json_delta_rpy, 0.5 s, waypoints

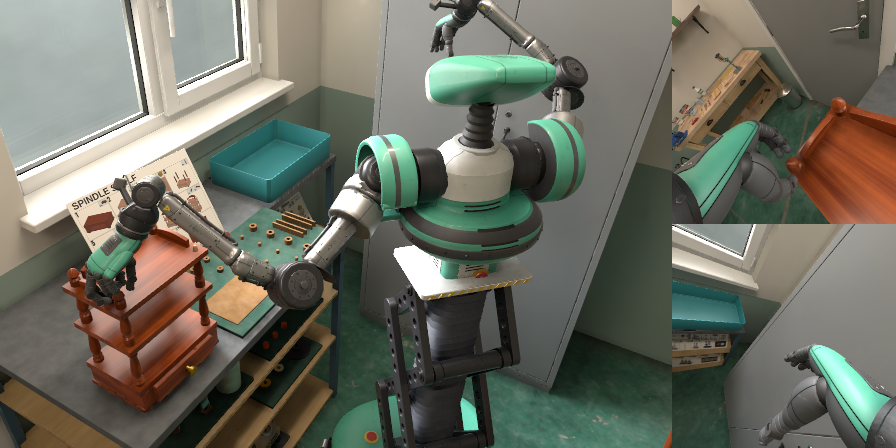R 555 -168 571, 0 0 -100, 100 0 0, 96, tips 15 -12 123, 21 106 124, 4 106 125, -13 107 122, -28 104 102. L -64 775 361, 4 -6 -100, 41 -91 7, 33, tips 14 -23 124, 24 -71 125, 6 -71 125, -10 -40 62, -21 -39 57. Base. Camera -981 619 1112, 79 -24 -57, -27 -96 3

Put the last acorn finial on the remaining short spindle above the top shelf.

{"right": {"position": {"x": 0.3, "y": -0.3, "z": -0.1}}, "left": {"position": {"x": 38.8, "y": -14.7, "z": 53.2}, "rotation": {"roll": 5.6, "pitch": -4.1, "yaw": -7.0}, "thumb": {"thumb_x": 0.2, "thumb_y": -0.3, "thumb_z": 0.0}, "index": {"index_x": -0.1, "index_y": 0.4, "index_z": 0.0}, "middle": {"middle_x": 0.0, "middle_y": 0.7, "middle_z": 0.0}, "ring": {"ring_x": 0.0, "ring_y": 0.1, "ring_z": 3.5}, "little": {"little_x": 0.0, "little_y": 0.0, "little_z": 3.0}}}
